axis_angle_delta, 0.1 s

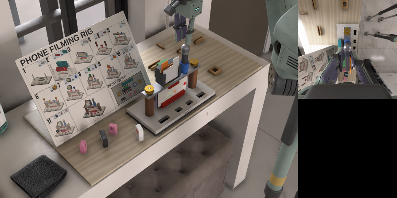R 540 134 275, 0 0 -100, -100 -2 0, 22. Base. Camera -236 953 1039, 56 -48 -68, -65 -76 0

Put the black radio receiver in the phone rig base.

position: 0.2 4.8 0.0; rotation: -0.64 0.04 -0.77 3.9; gripper: 5.4
base: 0.0 0.0 0.0
